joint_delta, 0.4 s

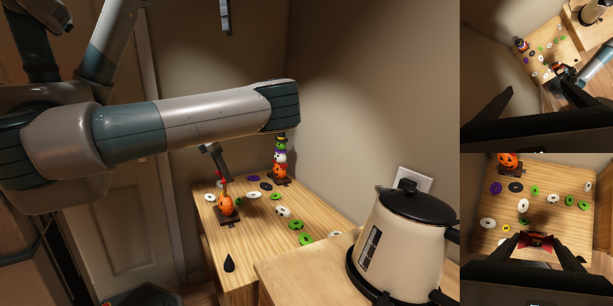R joints 96 13 -100 123 -108 88 116, 507 9 200, 34 -3 -94, -8 -100 0, 91. L joints 152 -16 147 47 33 109 140, 612 180 713, 6 -3 -100, -48 -88 0, 128. Torso joints 711. Base. Camera 253 -659 577, 36 85 -38, 92 -40 -3

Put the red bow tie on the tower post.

R427491442480402476514494 L500501500498500501501500 B500500500
